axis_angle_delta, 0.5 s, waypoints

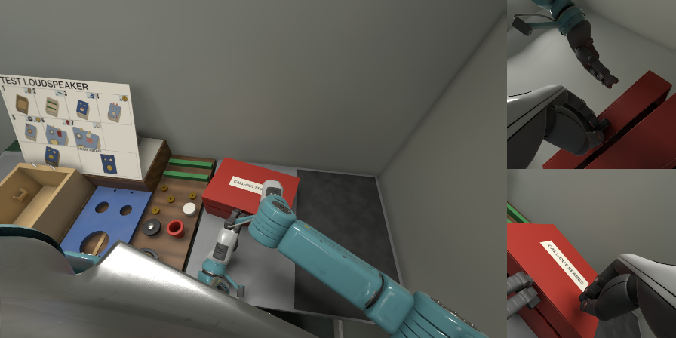R 400 111 156, 14 2 -99, 96 23 14, 0, tips 14 40 124, 22 48 125, 4 52 124. L 359 182 89, 93 6 -38, -38 -2 -93, 6, tips 16 -39 122, 21 -60 123, 4 -60 125. Base. Head 24 53. Camera 106 30 720, 56 24 -79, 40 -92 0

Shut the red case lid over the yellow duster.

right position: -0.1 0.1 -4.0; rotation: 1.00 0.03 0.03 0.3; thumb: 0.1 0.4 -0.2; index: 0.0 0.0 0.0; middle: 0.0 0.0 -0.1
left position: 0.0 0.0 -0.4; rotation: 0.50 -0.86 0.11 0.5; gripper: 0.0; thumb: 0.1 -1.3 -0.5; index: 0.0 0.4 -0.1; middle: 0.0 0.8 -0.3
base: 0.0 0.0 0.0
head: -0.1 0.0
